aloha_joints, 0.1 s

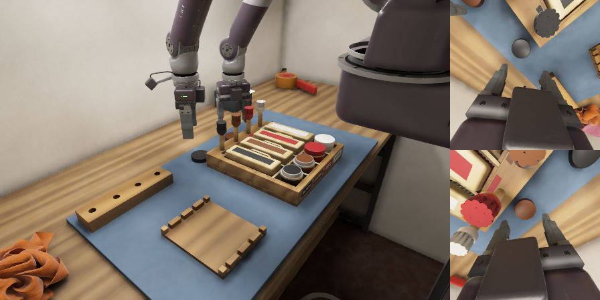R joints -10 76 6 67 0 30 -134, 542 -109 881, 1 0 -100, 59 81 1, 71. L joints -13 66 18 60 0 37 -128, 546 78 921, 0 0 -100, -63 78 0, 71. Torso joints 871. Base. Camera -7 579 1276, 56 -66 -50, -77 -64 -2
[-0.225, 1.148, 0.313, 1.039, -0.001, 0.642, -2.238, 0.76, -0.167, 1.319, 0.112, 1.174, -0.006, 0.523, -2.342, 0.76, 0.871, 0.000, 0.000, 0.000]

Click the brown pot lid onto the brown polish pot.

[-0.225, 1.159, 0.311, 1.031, -0.001, 0.643, -2.273, 0.76, -0.167, 1.320, 0.112, 1.172, -0.006, 0.525, -2.342, 0.76, 0.871, 0.000, 0.000, 0.000]
